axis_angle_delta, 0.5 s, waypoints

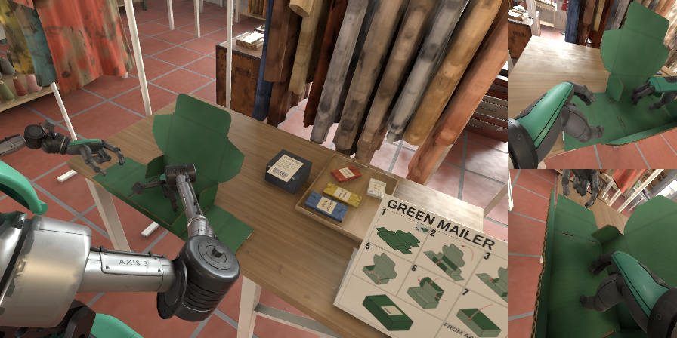R 467 -49 17, 1 0 -100, 56 83 1, 51, tips 16 12 124, 23 78 125, 6 78 125, -10 41 63, -21 40 57. L 450 180 55, -2 -80 -60, -100 4 -1, 53, tips 15 -14 124, 24 -82 125, 7 -81 126, -10 -40 64, -21 -39 58. Base. Camera 26 -529 714, 68 32 -66, 49 -87 7

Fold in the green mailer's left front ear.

right position: -0.3 -0.2 -1.4; rotation: -0.74 0.66 0.14 1.0; gripper: 4.9; thumb: 0.0 0.3 0.0; index: 0.1 0.1 0.0; middle: 0.0 0.1 0.1; ring: 0.0 0.0 0.0; little: 0.0 0.0 0.1
left position: -11.1 -0.5 -1.3; rotation: 0.30 0.05 0.95 8.2; gripper: 5.5; thumb: 0.0 0.2 0.0; index: 0.0 -0.1 0.0; middle: 0.0 0.0 0.0; ring: 0.0 0.0 0.2; little: 0.0 0.0 0.1
base: 0.0 0.0 0.0
